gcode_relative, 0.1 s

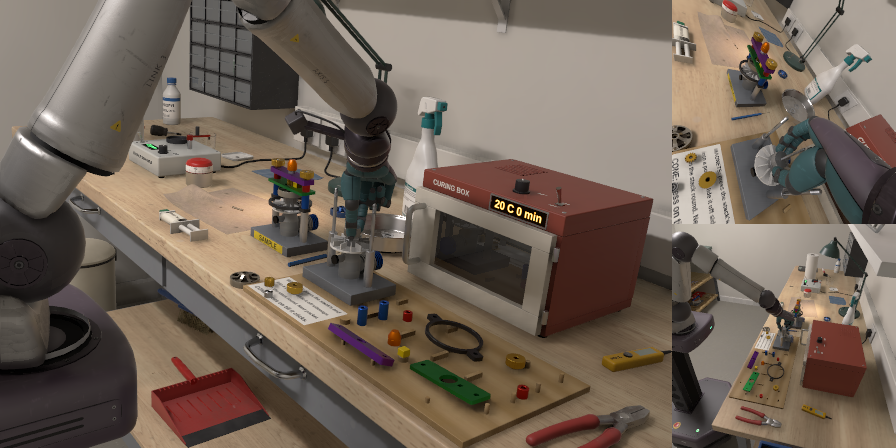R 572 117 111, -2 3 -100, 73 68 1, 18, tips 14 29 124, 23 63 125, 7 62 125, -10 43 56, -22 42 51. Base. Camera -97 -702 456, 58 75 -31, 80 -59 7

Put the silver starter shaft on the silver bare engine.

G91 G1 X-0.1 Y0.2 Z0.8 A0.0 B0.1 C-6.1 S3.3
M100 (thumb) -0.1 -2.3 0.8
M100 (index) 1.0 1.4 1.2
M100 (middle) 0.2 1.5 1.1
